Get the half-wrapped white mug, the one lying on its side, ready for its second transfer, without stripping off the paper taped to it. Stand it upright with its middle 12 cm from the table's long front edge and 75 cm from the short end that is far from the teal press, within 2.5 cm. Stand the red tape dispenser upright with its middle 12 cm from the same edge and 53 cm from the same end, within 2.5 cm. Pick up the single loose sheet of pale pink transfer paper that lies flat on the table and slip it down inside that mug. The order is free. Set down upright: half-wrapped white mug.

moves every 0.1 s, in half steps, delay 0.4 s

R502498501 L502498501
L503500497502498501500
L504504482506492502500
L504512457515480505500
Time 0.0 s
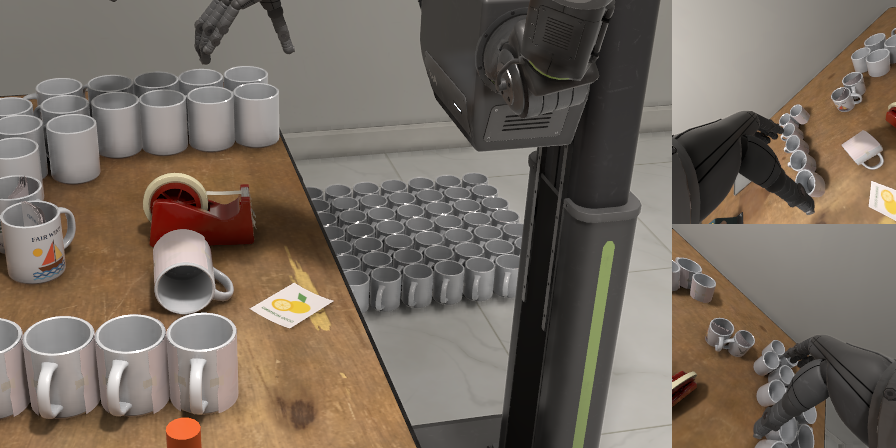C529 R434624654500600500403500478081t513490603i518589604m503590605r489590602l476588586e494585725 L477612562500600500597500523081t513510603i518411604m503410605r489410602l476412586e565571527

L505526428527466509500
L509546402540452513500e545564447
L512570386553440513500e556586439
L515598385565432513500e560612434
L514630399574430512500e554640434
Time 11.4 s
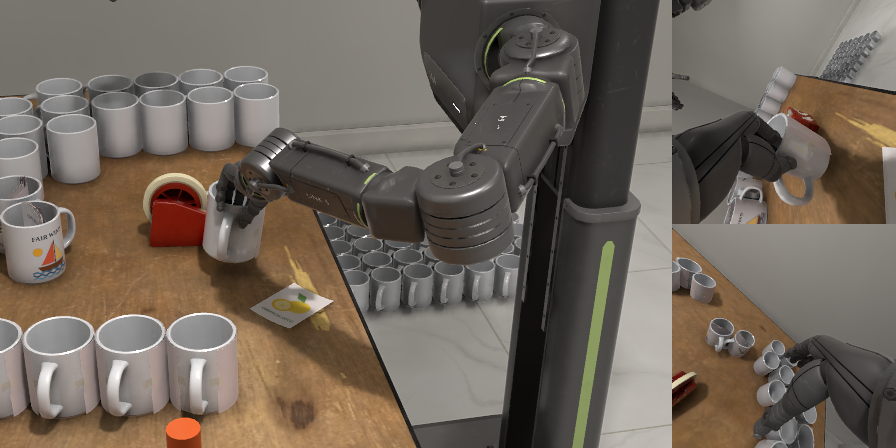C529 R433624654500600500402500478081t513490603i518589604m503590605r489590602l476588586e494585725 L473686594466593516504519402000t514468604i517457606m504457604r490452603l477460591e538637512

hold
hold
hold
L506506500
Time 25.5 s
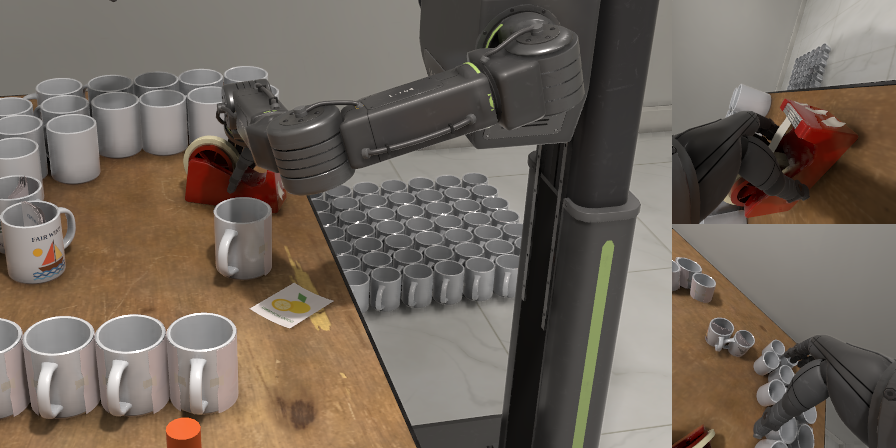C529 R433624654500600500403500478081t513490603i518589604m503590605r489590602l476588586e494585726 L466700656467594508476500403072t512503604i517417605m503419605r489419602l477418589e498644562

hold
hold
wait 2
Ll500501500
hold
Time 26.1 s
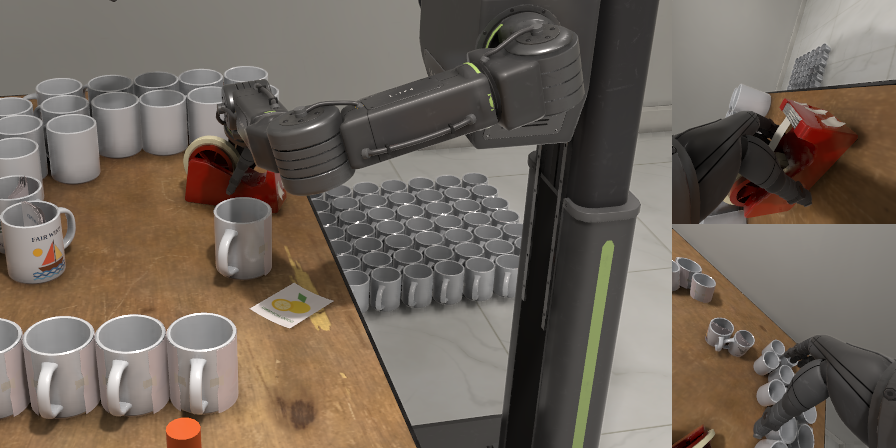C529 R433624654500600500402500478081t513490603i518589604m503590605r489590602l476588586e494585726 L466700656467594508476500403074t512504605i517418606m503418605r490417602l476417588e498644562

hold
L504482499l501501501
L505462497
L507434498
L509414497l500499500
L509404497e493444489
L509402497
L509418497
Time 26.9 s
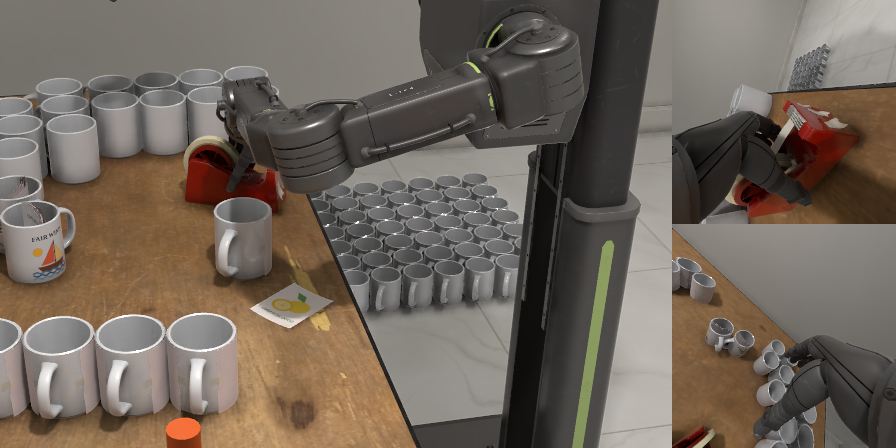C529 R433624654500600500402500478081t513490603i518589604m503590605r489590602l476588586e494585726 L467697656467594508476500403074t512504605i517418606m503418605r490417602l477418589e497641561

L507440498
L505466497
hold
L503494499
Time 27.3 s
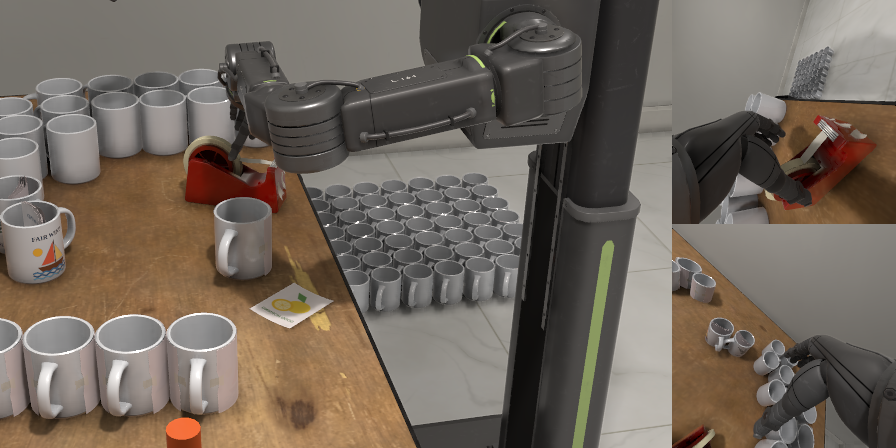C529 R434624654500600500403500478081t513490603i518589604m503590605r489590602l476588586e494585726 L468681656467594508476500403074t512504605i517418606m503418605r490417602l477418589e496632560

hold
hold
hold
hold
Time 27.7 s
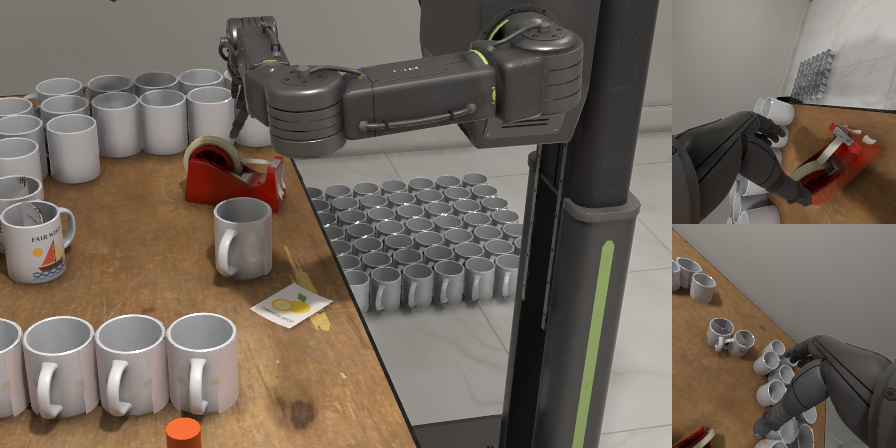C529 R433624654500600500402500478081t513490603i518589604m503590605r489590602l476588586e494585726 L468675656467594508476500403074t512504605i517418606m503418605r490417602l477418589e496630559

L501502485499500502500
L496506456497500503500e511484466
Re497500497 L492512411496498505500e524462434
Re499500497 L488512363494496506500e542440400
L493512325496492505500e564434376
L502502303499486504500e590428363
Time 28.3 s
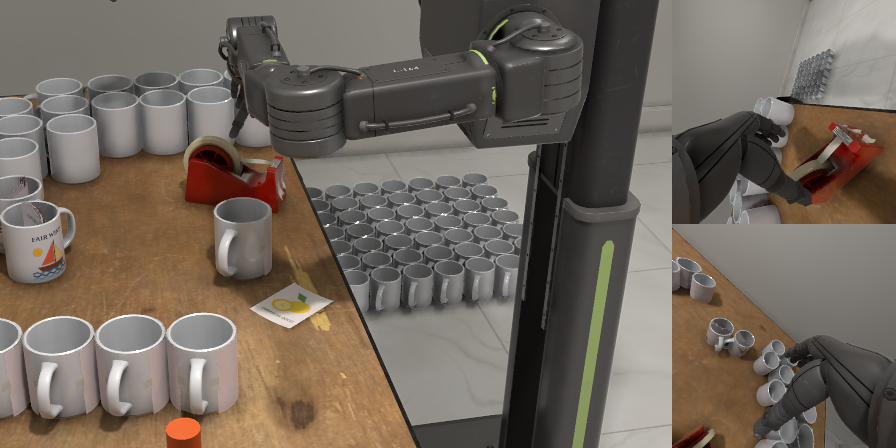C529 R433624654500600500402500478081t513490603i518589604m503590605r489590602l476588586e494585726 L468676654466594508476499403074t512504605i517418606m503418605r490417602l477418589e497630558

L517494301505480504500e613430363
L531486317511476504500e625440377
L538480348516476503500e624454398
L538480386516478501500e607472424
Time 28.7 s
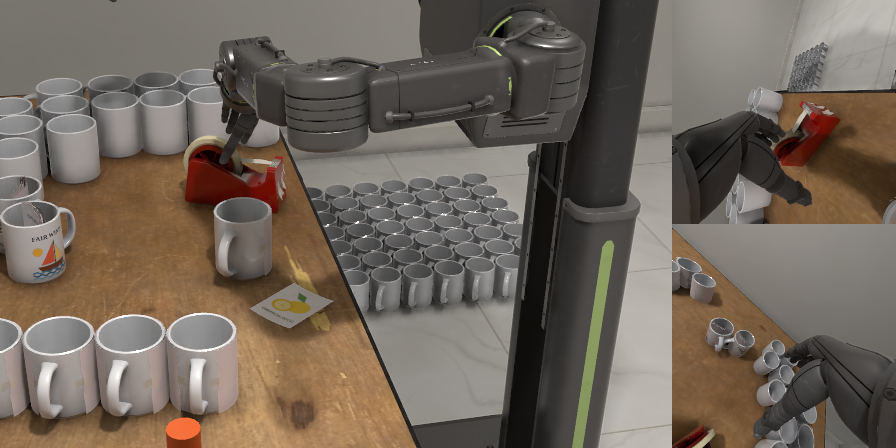C529 R433624654500600500403500478081t513490603i518589604m503590605r489590602l476588586e494584726 L466678628463593504480496402074t512504605i517418606m503418605r490417602l477418589e506619538

L531484426514482503500e580486451
L519490462e544496475
L509496484e518498491
hold
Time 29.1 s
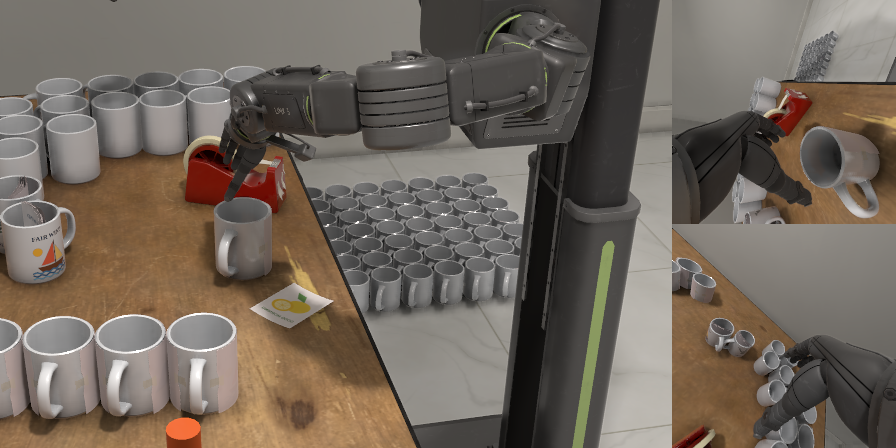C529 R434624654500600500403500478081t513490603i518589604m503590605r489590602l476588586e494585726 L471675600460591507493504400074t512504605i517418606m503418605r490417602l477418589e527610519

hold
hold
L502498501
hold
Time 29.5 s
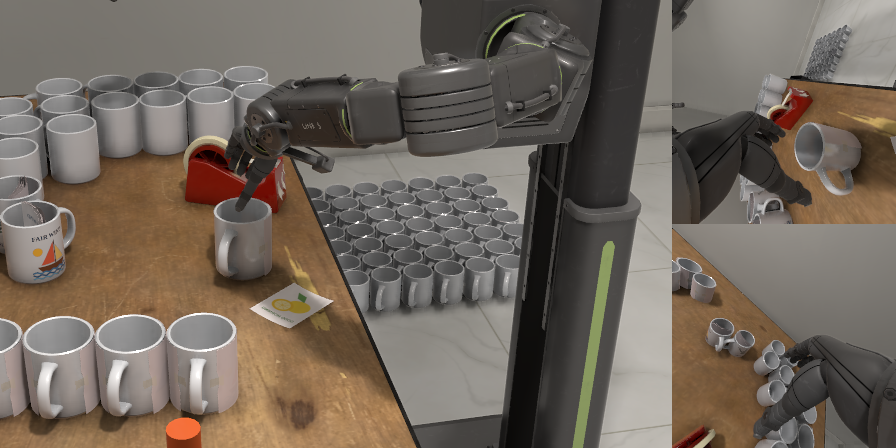C529 R434624654500600500403500478081t513490603i518589604m503590605r489590602l476588586e494585725 L473674595459591508497508400074t512504605i517418606m503418605r490417602l477418589e533609516

hold
L501498504
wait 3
L502500501t500501500i500499500m500501500l500501500
L502506501t500495500i500505500m500507500r500505500l500506502
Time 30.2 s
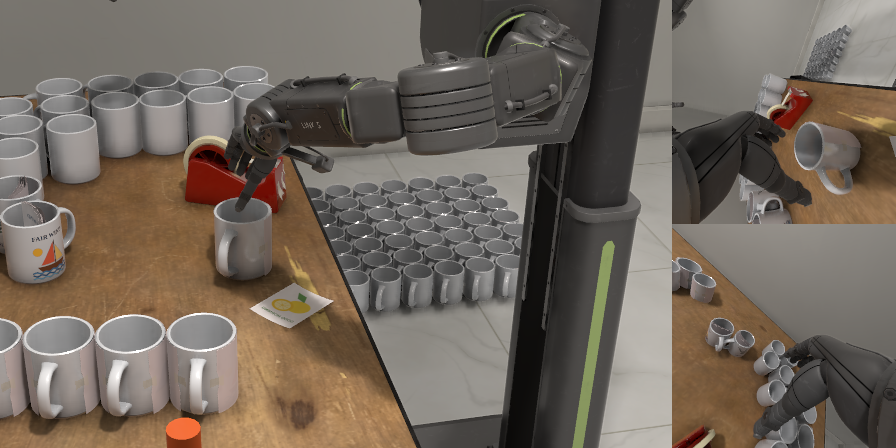C529 R434624654500600500403500478081t513490603i518589604m503590605r489590602l476588586e494585725 L473674595459591508497508400074t512504605i517418606m503418605r490417602l477418589e533609516

L502512501t500489500i500511500m500512500r500511500l500511503
L502516501m500512500r500511500l499513502
L502516501t500492499i500510499m500512500r500511500l499511500
L502518501t500492499i500510499m500512500r500511500
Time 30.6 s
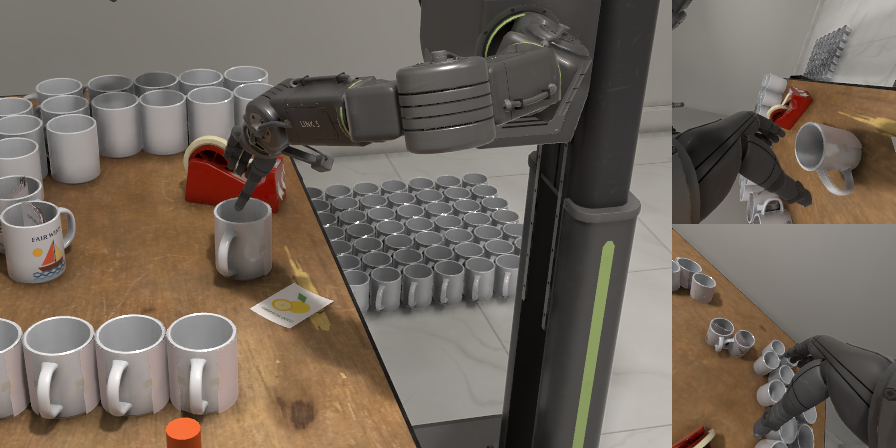C529 R434624654500600500402500478081t513490603i518589604m503590605r489590602l476588586e494585726 L473674596459591508497508400073t512504605i517418606m503419605r490418602l478421590e533609516

L502518501t500490500i500511500m500505500r500510500l500499499
L502518501t500490500i500505500m500505500r500505500l500501500
L504518501t500496500i500504500r500503500l500501500
L504518501t500496500
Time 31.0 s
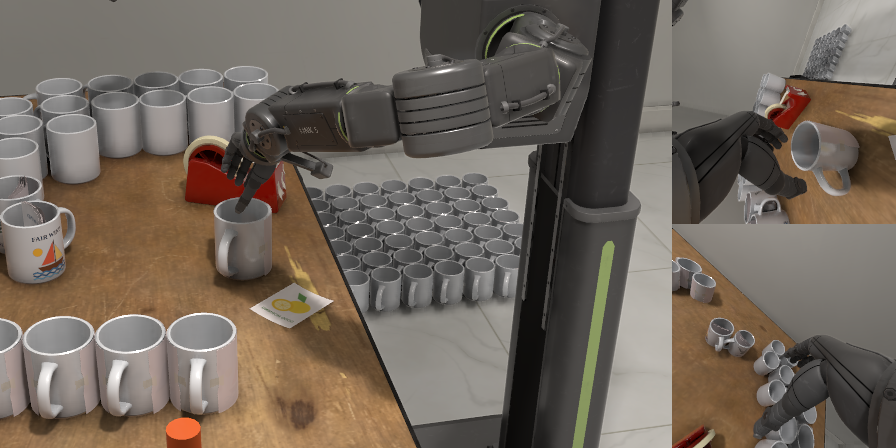C529 R434624654500600500402500478081t513490603i518589604m503590605r489590602l476588586e494585726 L473677596459591508497508400046t512492604i517432605m503434605r490432603l477436592e532610516

L504520501t501495499i500504500
L502524501t500499500i501501500
L502530501t500495499i500502500m500502500
L502536501t500501500i500499500m499500500
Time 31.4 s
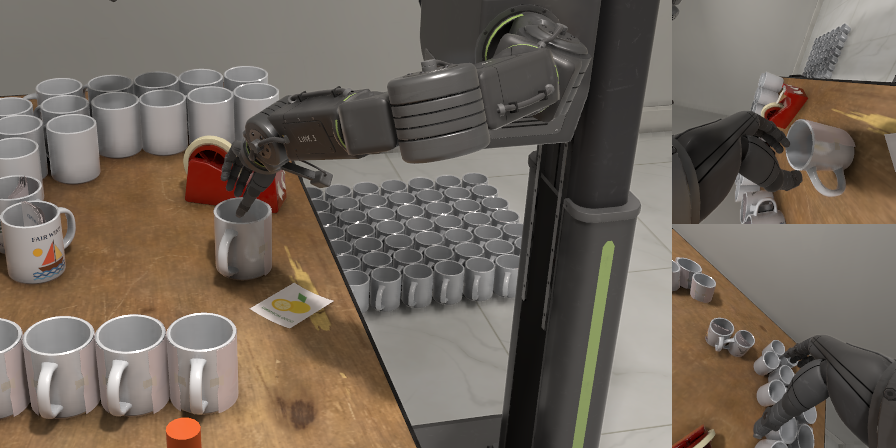C529 R434624654500600500402500478081t513490603i518589604m503590605r489590602l476588586e494585725 L473680596459591508497508400032t512484604i517439605m504439605r490438603l477437592e531612516

L502542501m500499500
L502542501m500499500e488532504
L502540501
L504526501
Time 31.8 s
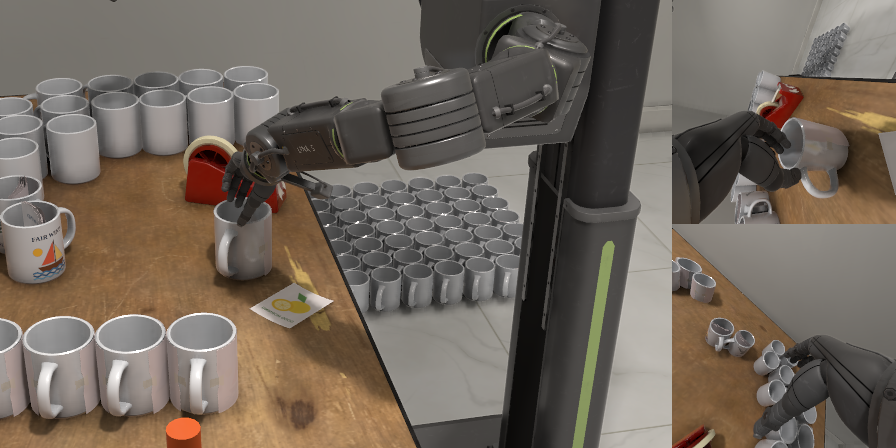C529 R434624654500600500402500478081t513490603i518589604m503590605r489590602l476588586e494585725 L473685596459591508497508400027t513480604i518441605m504440605r490438603l477437592e530613517

hold
L502502501
L502500501
hold
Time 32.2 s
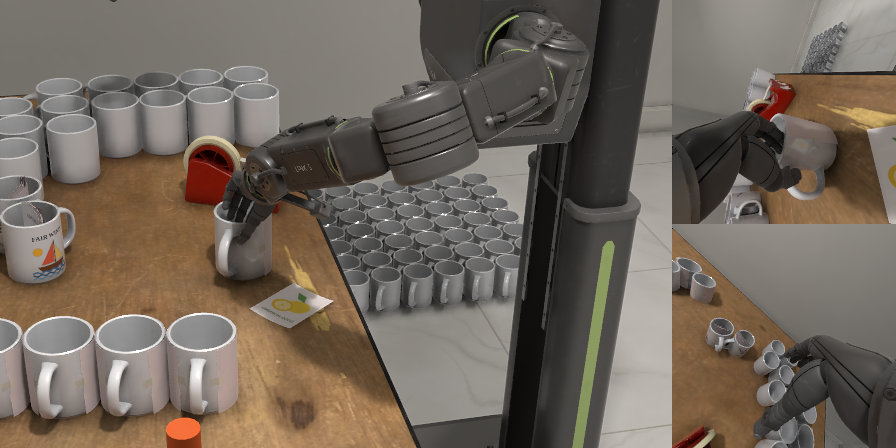C529 R434624654500600500403500478081t513490603i518589604m503590605r489590602l476588586e494584726 L473692596459591508497508400030t513482604i517440605m503439605r490438603l477437592e528618517

hold
Lt500496500i500504500m500505500r500506500l500504500
hold
Li500504500m500505500r500506500l500504500
Lt500497500i500504500m500505500r500506500l500505500
Lt500497500i500504500m500505500r500506500l500505500
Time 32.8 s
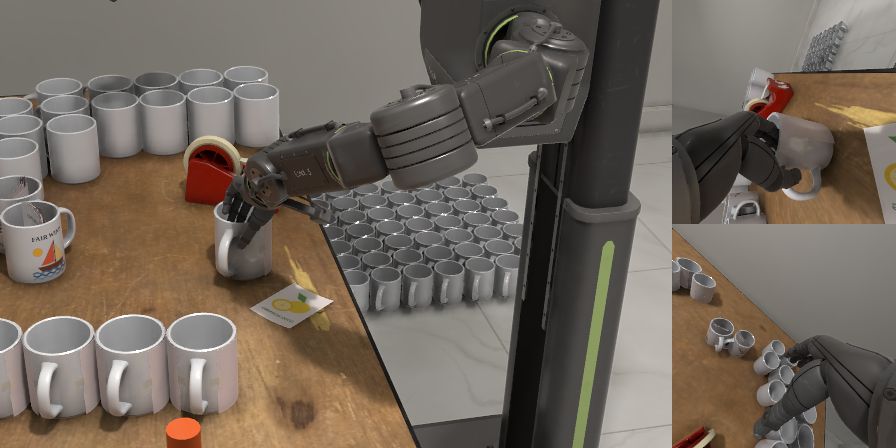C529 R434624654500600500402500478081t513490603i518589604m503590605r489590602l476588586e494584726 L473693596459591508497508400029t513481604i517440605m503440605r490439603l477438592e528619517

Li500504500m500505500r500506500l500505500
Lt500497500i500504500m500505500r500506499l500506500
Lt500497500i500504500m500505500r500506500l500506500
Lt500497500i500505500m500505500r500506500l500506500
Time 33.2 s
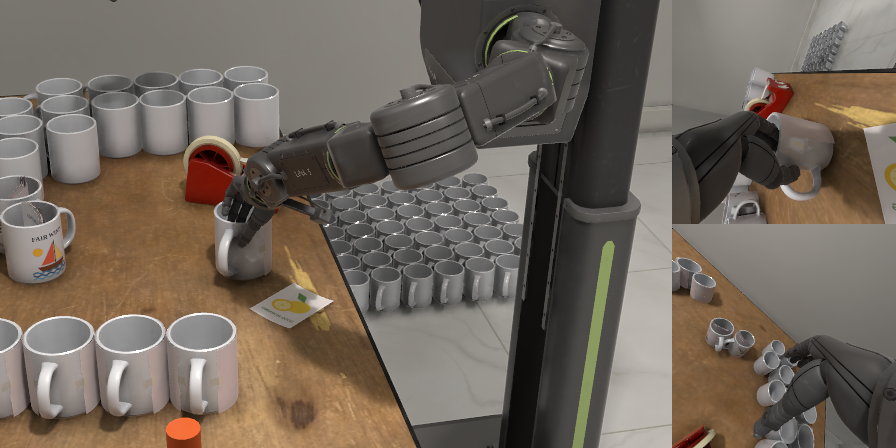C529 R434624654500600500402500478081t513490603i518589604m503590605r489590602l476588586e494584726 L473693596459591508497508400018t513477604i517446605m503447605r490448603l477444592e528619517

Lt500496500i500505500m500505500r500500499l500506500
Lt500496500i500505500m500505500r500499499l500506500
Lt500496500i500505500m500504500
Lt499500500i500504500m500501500
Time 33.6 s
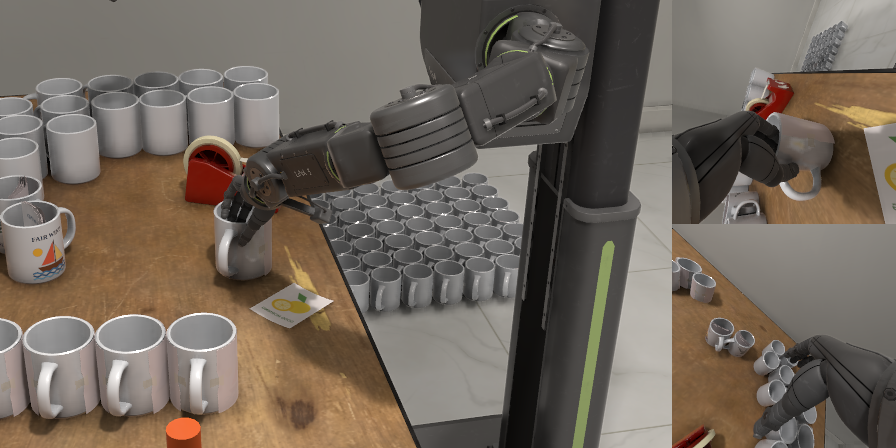C529 R434624654500600500402500478081t513490603i518589604m503590605r489590602l476588586e494584726 L473693596459591508497508400010t513474604i517450605m503453605r490453603l477451592e528619517

L502500501t501489496i500505497m500502498r500501500l501504499
Lt502478490i499510494m500505496r500502499
Lt504469484i499514492m501508495r500504499
Lt503472486
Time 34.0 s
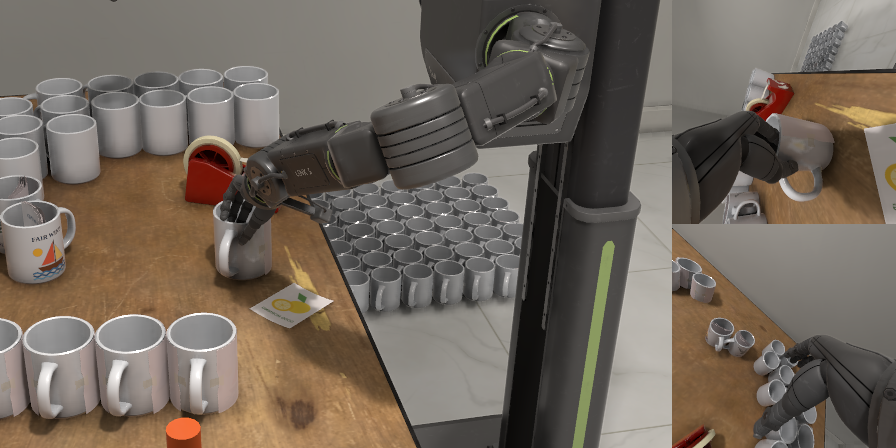C529 R434624654500600500402500478081t513490603i518589604m503590605r489590602l476588586e494584726 L473693596459591508497508400003t513471605i517456606m503457606r490452602l476455592e528619517

Li500515493m501508496
Lr501503499
hold
Li500516492
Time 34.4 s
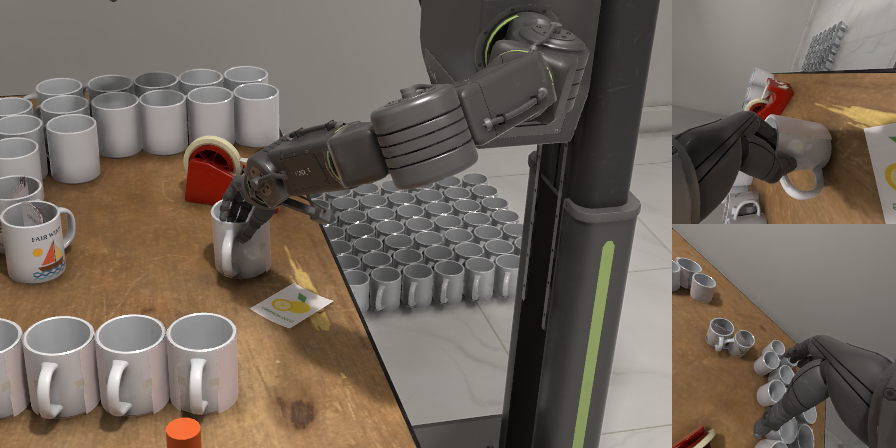C529 R434624654500600500403500478081t513490603i518589604m503590605r489590602l476588586e494584725 L473693596459591508497508400000t514468603i517456604m504457604r489454602l476457592e528618517

hold
hold
hold
L502492501
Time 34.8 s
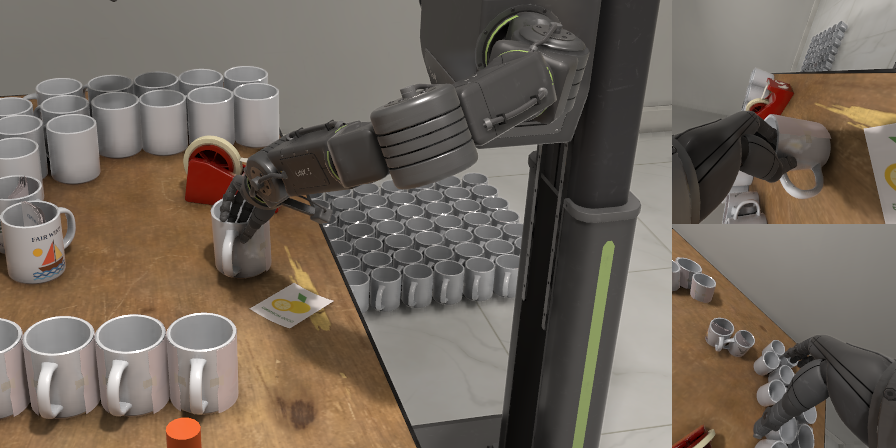C529 R434624654500600500403500478081t513490603i518589604m503590605r489590602l476588586e494584725 L473693596459591508497508400000t514467603i516456605m504457605r490455602l476458592e528619517

L502480501t501475486
L506468500
L516460501
L527464502
L533476502502500501500t501475487r500504498
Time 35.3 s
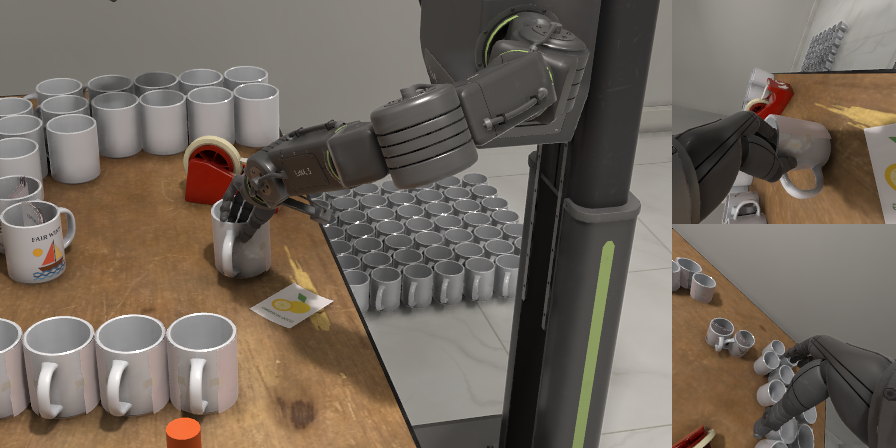C529 R433624654500600500403500478081t513490603i518589604m503590605r489590602l476588586e494585725 L473692596459591508497507400000t514467603i517456605m504457605r490454602l477459592e528618517

L528488503
hold
hold
L504498501
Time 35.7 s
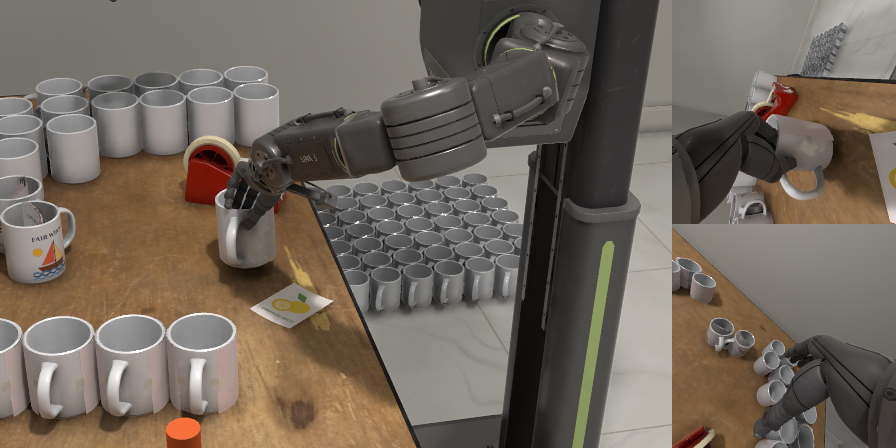C529 R434624654500600500403500478081t513490603i518589604m503590605r489590602l476588586e494584726 L476686596459591508497507400000t514467603i517456604m504457605r490454602l477459592e531615516

hold
hold
hold
hold
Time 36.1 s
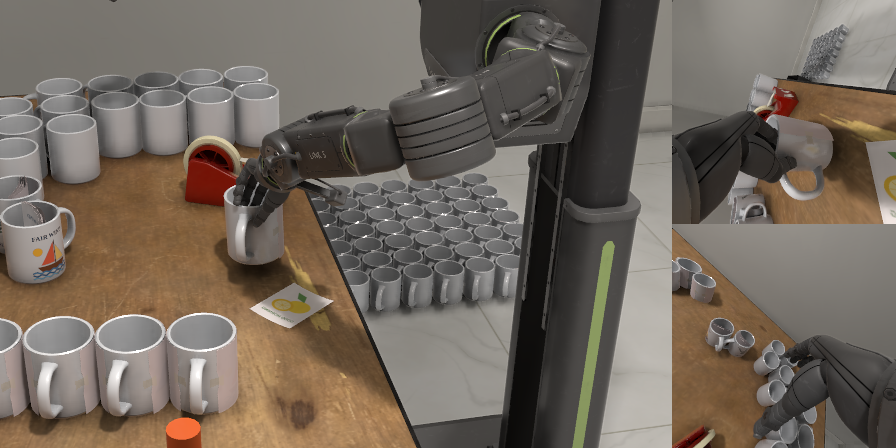C529 R434624654500600500403500478081t513490603i518589604m503590605r489590602l476588586e494584726 L478686596459591508497508400000t514467603i517456604m504457605r490454602l477459592e532615515

L504498501
Lt500475488i500515493r501505498
hold
L504498501
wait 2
L504514501
L504528501e496532501
L504536501e496540499
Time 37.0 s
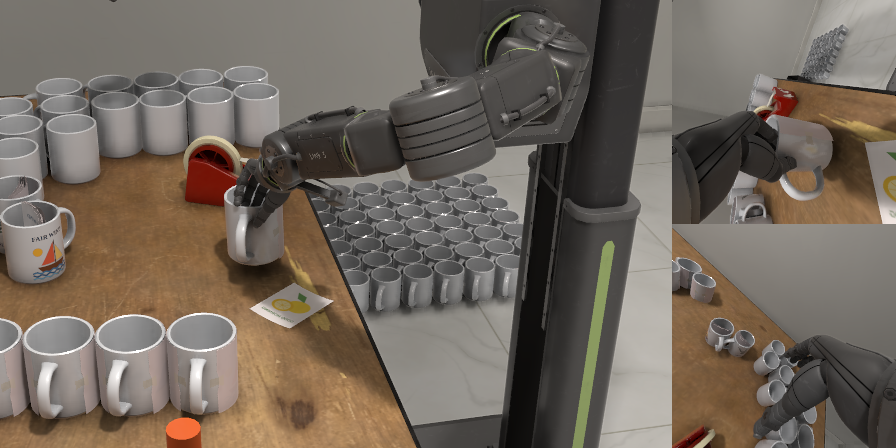C529 R434624654500600500402500478081t513490603i518589604m503590605r489590602l476588586e494584726 L478686596459591508497508400000t514467603i516456605m504457605r490455602l477459592e532615515

L502530501e499536497
L504518501e498520499
Le497512503
hold
hold
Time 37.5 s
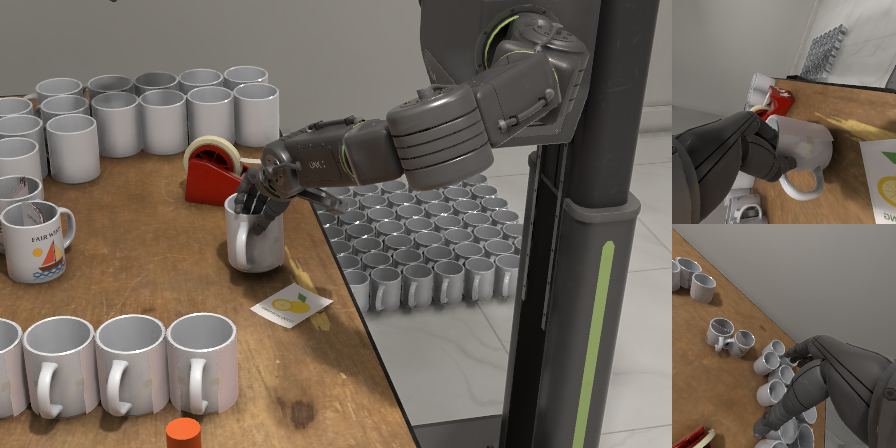C529 R433624654500600500403500478081t513490603i518589604m503590605r489590602l476588586e494584726 L478691596459591508497508400000t514467604i516456605m504457605r490455602l477459592e532620515

hold
hold
Lt499508500i499494501m500493501r501494499
Lt499514500i498494500m501493500r502494499
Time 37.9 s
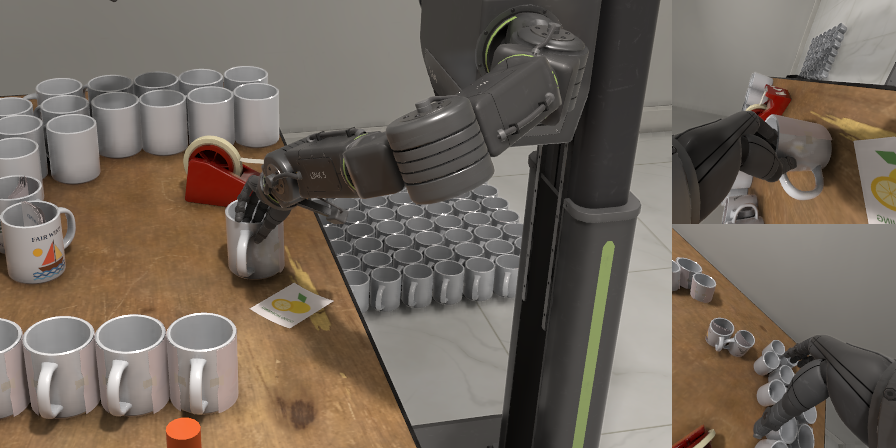C529 R434624654500600500403500478081t513490603i518589604m503590605r489590602l476588586e494585725 L478693596459591508497508400000t514467603i516456605m504457605r490455602l477459591e532621515

Li498494500r502494499
L502502501t499516500i498494500m501493500r501493500
Lt500504500i500494500m500492501r499491501
L502500501t500500501i502493500m499493501r498494501
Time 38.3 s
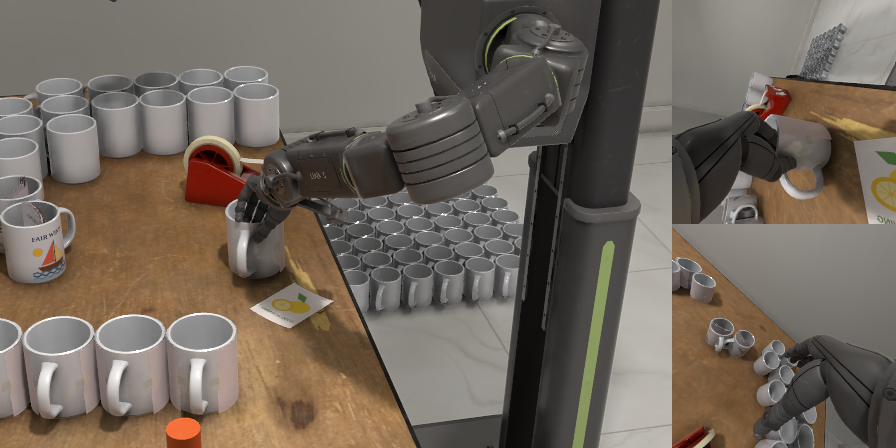C529 R434624654500600500403500478081t513490603i518589604m503590605r489590602l476588586e494585725 L478693596459591508497508400002t514469603i516454605m504455605r491453601l477459591e532621515

Lt500497501
Li502497501r498500501
Li502499501r499501501
hold
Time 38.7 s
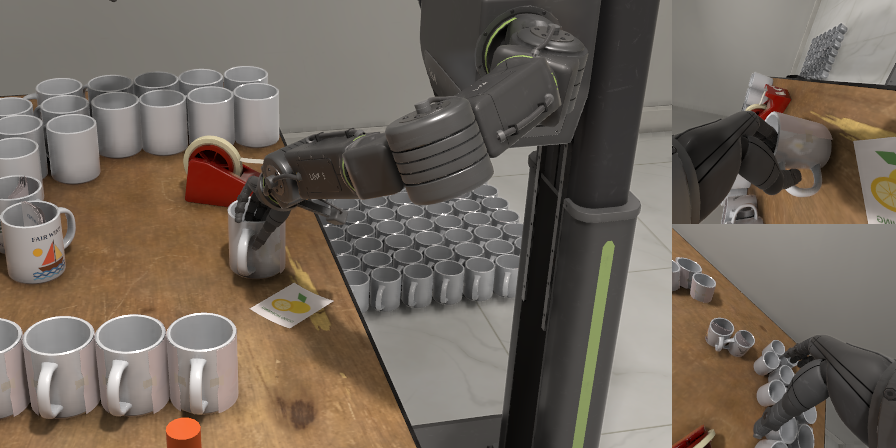C529 R434624654500600500403500478081t513490603i518589604m503590605r489590602l476588586e494585725 L478693596459591509497508400024t512483603i514447605m505446605r492444601l477459591e532621515

hold
L504482501
L506462500
L511436499
L513422498
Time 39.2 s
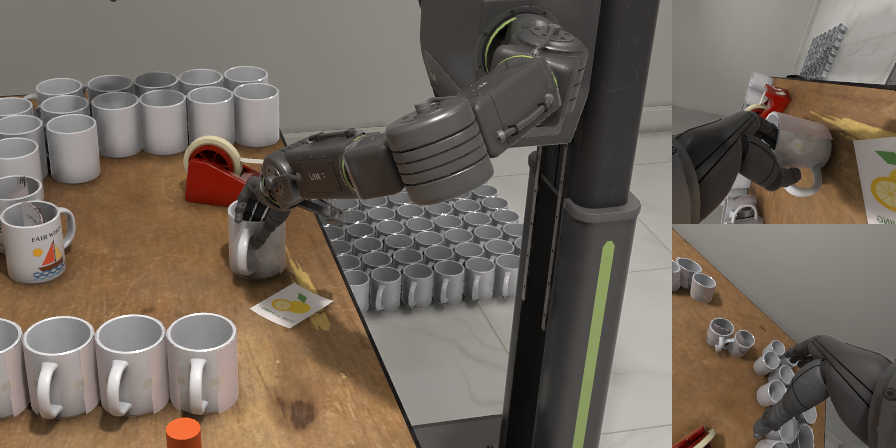C529 R434624654500600500403500478081t513490603i518589604m503590605r489590602l476588586e494585725 L478693596459591509497508400025t512481604i518443606m504443606r490443602l477459591e532621515

L516422495497504497500
L516438490496510492500
L518464483494520487500
L516488478490530484500e497498501
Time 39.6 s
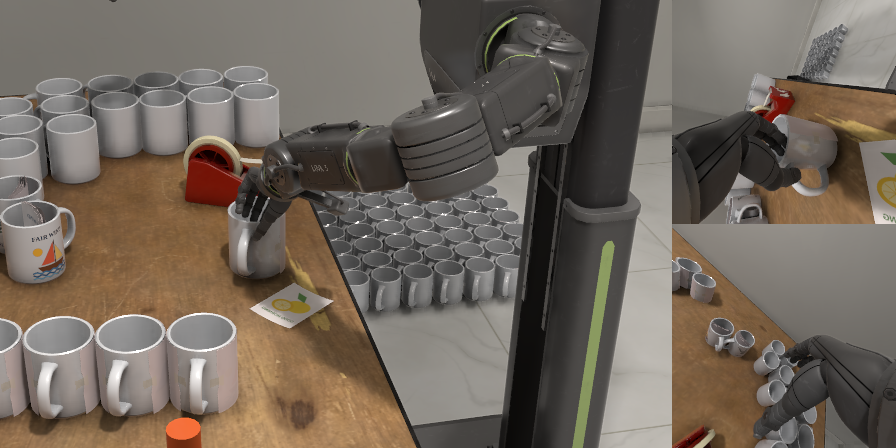C529 R434624654500600500403500478081t513490603i518589604m503590605r489590602l476588586e494585725 L479686596459591508498508400025t512481604i518443606m504443606r490443602l477459591e535618513

L515506473487536481500
L513516473488538479500
L513520473489538477500
L513522473489538477500
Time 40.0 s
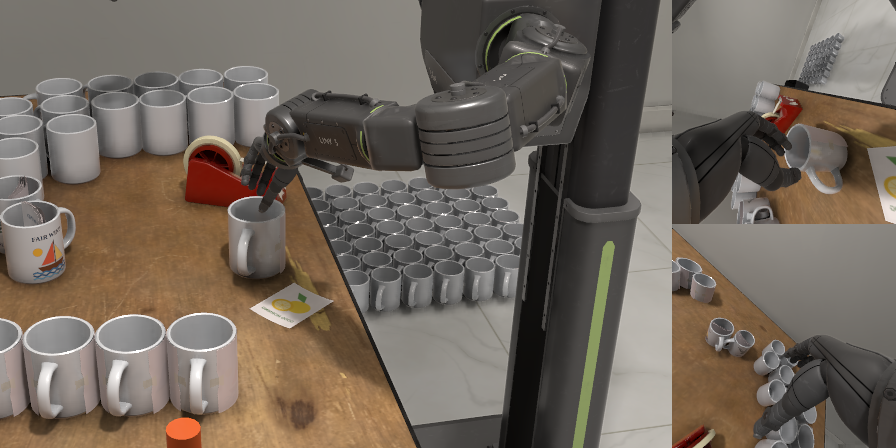C529 R434624654500600500403500478081t513490603i518589604m503590605r489590602l476588586e494585725 L482677593464593509491506401025t512481604i518443606m504443606r490443602l477459591e538616512

L513520475486538479500
L513522475486536479500
L513522475486536479500
L513522475488536479500
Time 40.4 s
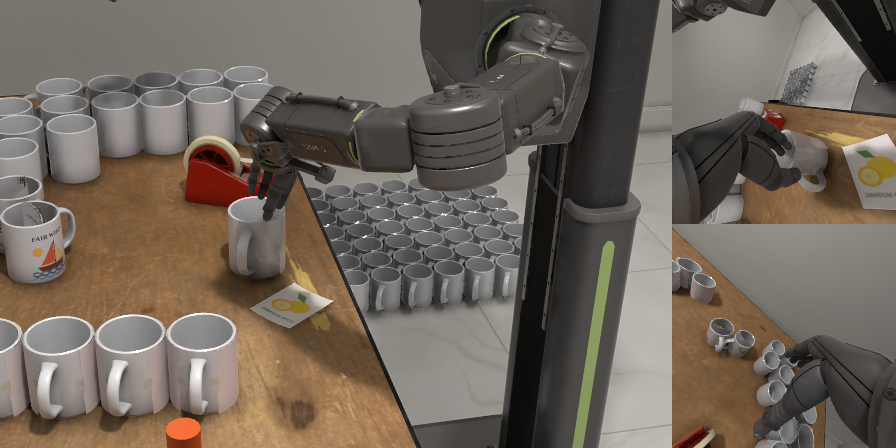C529 R434624654500600500402500478081t513490603i518589604m503590605r489590602l476588586e494585725 L484680589477597509469501405025t512481604i518443606m504443606r490443602l477459591e534618514

L512520477489534482500e465500522
L511516480490528484500
L508510488492518491500
hold
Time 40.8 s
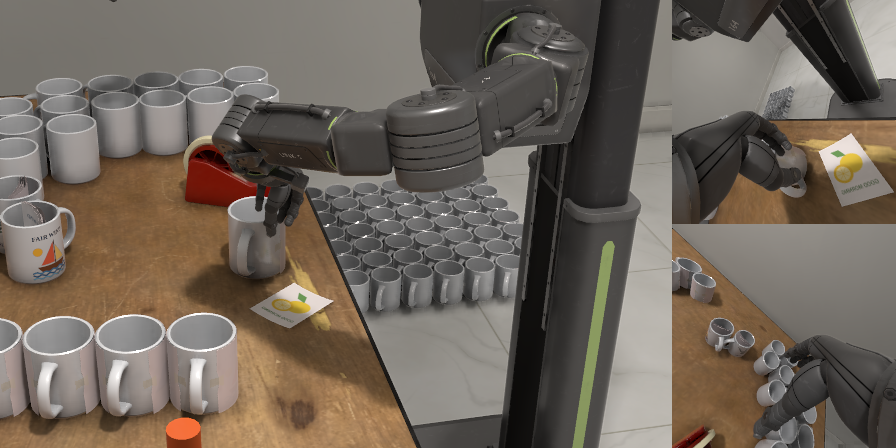C529 R434624654500600500402500478081t513490603i518589604m503590605r489590602l476588586e494585725 L486684584491599505450500414025t512481604i518443606m504443606r490443602l477459591e528619517

hold
hold
L502512501i500497500m500497500r500497500l499493501
L502526501t500506500i500492500m500492500r500491500l499478501
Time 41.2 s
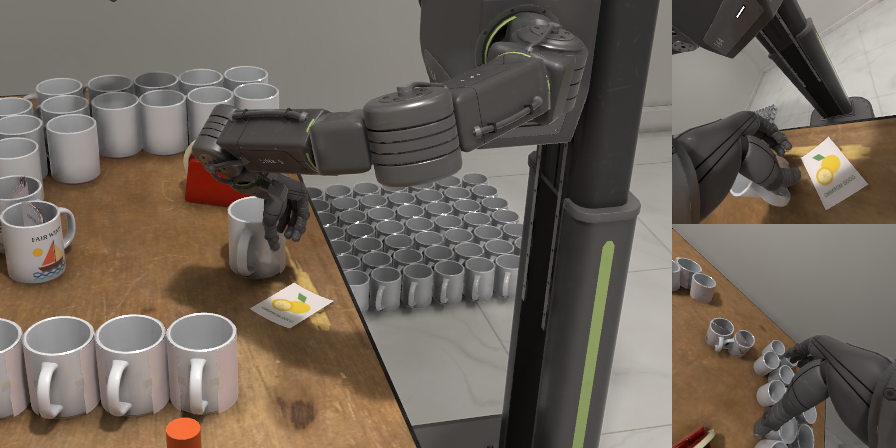C529 R434624654500600500402500478081t513490603i518589604m503590605r489590602l476588586e494585726 L488686581500600501437501422025t512481604i518443606m504443606r490443602l477459591e525619519

L502538501t500511500i500486500m500487500r500487500l500471500
L502542501t500516500i500483500m500483500r500488500l500472499
L502544501t500513500r500488500l501484498
L502544501r500491500l501493499
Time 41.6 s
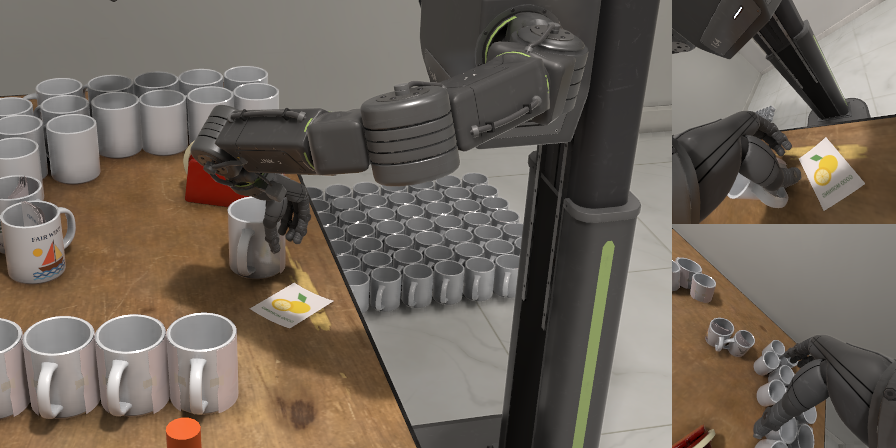C529 R434624654500600500402500478081t513490603i518589604m503590605r489590602l476588586e494585726 L488688581500600500437500423028t512481604i518441606m504440606r490440602l476452593e524620520

L502544501l501496499
L502544501e489516509
L502544501500502500500
L502542501
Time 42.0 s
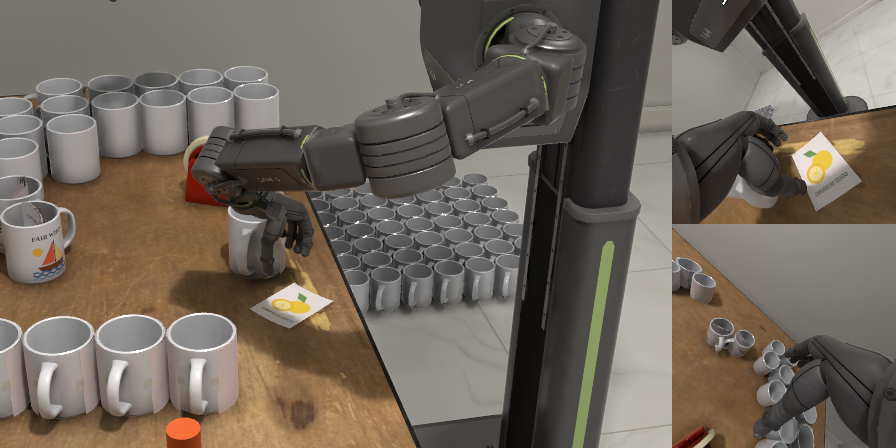C529 R434624654500600500402500478081t513490603i518589604m503590605r489590602l476588586e494585726 L488696581500600500437500423060t512497605i518424606m504424606r489425603l476425591e523624520

L502540501
L502538501
L502532501
L502524501
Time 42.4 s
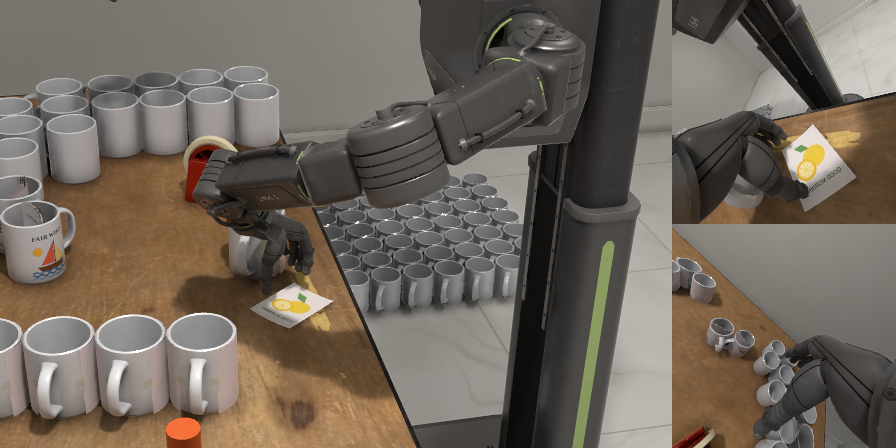C529 R434624654500600500402500478081t513490603i518589604m503590605r489590602l476588586e494585726 L488703581500600500436500423062t512498604i518424606m504424606r489423602l477422591e521627522

L502514501
hold
hold
Li500499499m499499500
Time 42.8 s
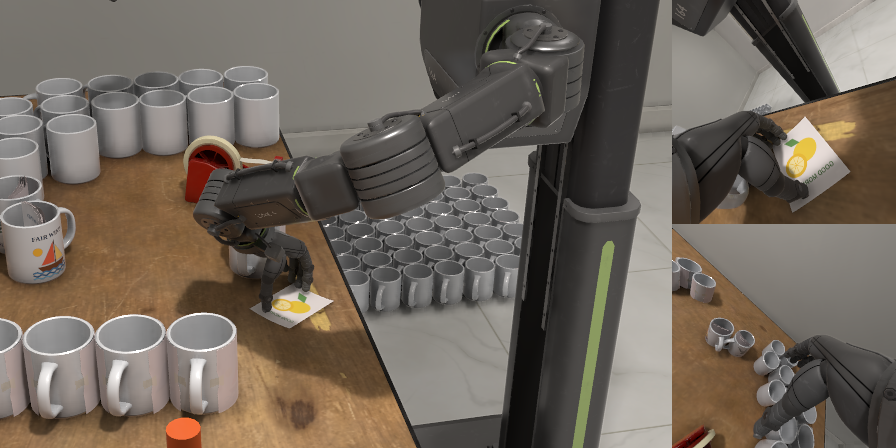C529 R434624654500600500403500478081t513490603i518589604m503590605r489590602l476588586e494585726 L488709581500600500436500423062t512498604i518424606m504424605r489423602l477422591e520631523

hold
hold
Lt500495500i500505500m500505501r500504500l500505501
Li500507500l500505501
Lr500504500l500505501
